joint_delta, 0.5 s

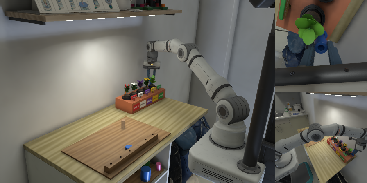R joints 27 57 44 -2 75 36, 720 -339 129, 4 -7 -100, 88 47 1, 26. Torso joints 488. Base. Camera -215 1119 665, 55 -76 -35, -80 -59 3

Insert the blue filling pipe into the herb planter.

R500506540499451502511
